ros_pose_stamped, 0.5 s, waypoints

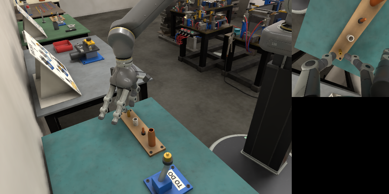R 670 -326 67, 6 2 -100, 94 34 6, 24, tips 0 -25 175, 30 124 157, 0 22 178, -30 124 157. Camera 1031 270 561, -50 -66 -55, -77 63 -6
pose: {position: {x: 0.6703, y: -0.3261, z: 0.0669}, orientation: {x: 0.574, y: 0.818, z: 0.025, w: 0.017}}
gripper: {position: 0.0235}
thumb: {thumb_x: 0.0000, thumb_y: -0.0248, thumb_z: 0.1754}
index: {index_x: 0.0303, index_y: 0.1242, index_z: 0.1575}
middle: {middle_x: 0.0000, middle_y: 0.0220, middle_z: 0.1779}
ring: {ring_x: -0.0303, ring_y: 0.1242, ring_z: 0.1575}

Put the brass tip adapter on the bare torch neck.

pose: {position: {x: 0.6718, y: -0.3274, z: 0.0409}, orientation: {x: 0.577, y: 0.816, z: 0.026, w: 0.018}}
gripper: {position: 0.0245}
thumb: {thumb_x: 0.0000, thumb_y: -0.0254, thumb_z: 0.1756}
index: {index_x: 0.0303, index_y: 0.1247, index_z: 0.1570}
middle: {middle_x: 0.0000, middle_y: 0.0227, middle_z: 0.1781}
ring: {ring_x: -0.0303, ring_y: 0.1247, ring_z: 0.1570}
